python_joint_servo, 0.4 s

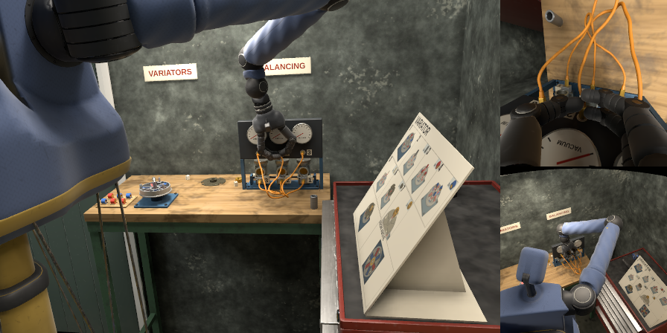R joints 99 32 -120 99 -69 -12 45, 819 -232 138, 21 -18 -96, -34 91 -24, 0, tips 0 -12 160, 15 5 161, -15 11 162. Torso joints 865. Base. Camera -548 -873 579, 83 47 -30, 47 -88 -7
arm.servo_j([1.727, 0.550, -2.092, 1.730, -1.201, -0.209, 0.792])
arm.gripper.move(0.000)
arm.move_thumb(0.000, -0.012, 0.160)
arm.move_index(0.015, 0.005, 0.161)
arm.move_middle(-0.015, 0.011, 0.162)
torso.move(0.865)
base.move(0.000, 0.000, 0.000)

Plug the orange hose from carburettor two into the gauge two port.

arm.servo_j([1.732, 0.538, -2.084, 1.702, -1.211, -0.193, 0.797])
arm.move_thumb(0.000, 0.011, 0.141)
arm.move_index(0.015, -0.016, 0.147)
arm.move_middle(-0.015, -0.011, 0.148)
